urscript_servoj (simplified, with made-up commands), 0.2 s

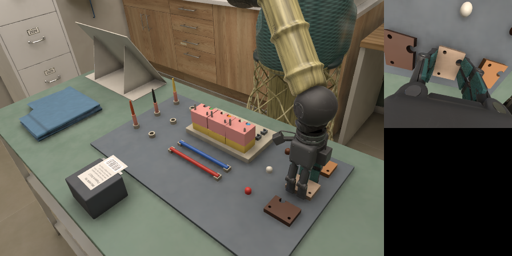R joints 124 -15 28 83 -23 -43 -27, 756 172 32, -1 0 -100, -95 30 1, 54. Torso joints 648. Base. Camera 1342 215 618, -70 -42 -58, -45 89 -10
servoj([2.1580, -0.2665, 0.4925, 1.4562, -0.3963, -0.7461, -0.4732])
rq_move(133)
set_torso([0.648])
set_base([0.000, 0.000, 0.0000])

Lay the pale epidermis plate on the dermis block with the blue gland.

servoj([2.1797, -0.2579, 0.5003, 1.4681, -0.3925, -0.7563, -0.4757])
rq_move(154)
set_base([0.000, 0.000, 0.0001])
